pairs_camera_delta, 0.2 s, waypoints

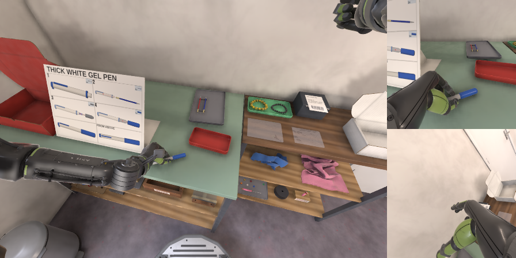R 247 -251 293, -33 -59 74, 94 -16 29, 96, tips 15 -12 123, 24 105 124, 6 106 125, -10 40 67, -21 39 60. L -103 114 636, 50 41 77, 29 75 -59, 1, tips 17 -35 124, 16 -56 125, 7 -45 63, -10 -43 56, -22 -42 51. Base. Head 0 49. Camera 570, 0 -66 -75

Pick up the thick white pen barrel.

R: position x=+0 y=+0 z=+1 rotation rx=-0.1 ry=+0.0 rz=+0.0 thumb thumb_x=+0 thumb_y=+0 thumb_z=+0 index index_x=-1 index_y=+0 index_z=+0 middle middle_x=+0 middle_y=+0 middle_z=+0 ring ring_x=+0 ring_y=+0 ring_z=+0 little little_x=+0 little_y=+0 little_z=+0 | L: position x=-1 y=+3 z=+3 rotation rx=-0.3 ry=-0.2 rz=+0.0 grip=-1 thumb thumb_x=+0 thumb_y=-4 thumb_z=-1 index index_x=+1 index_y=+3 index_z=-1 middle middle_x=+0 middle_y=+0 middle_z=+0 ring ring_x=+0 ring_y=+0 ring_z=+0 little little_x=+0 little_y=+0 little_z=+0 | base forward=+0 left=+0 turn_left=+0.0 | head pan=+0.0 tilt=-0.1
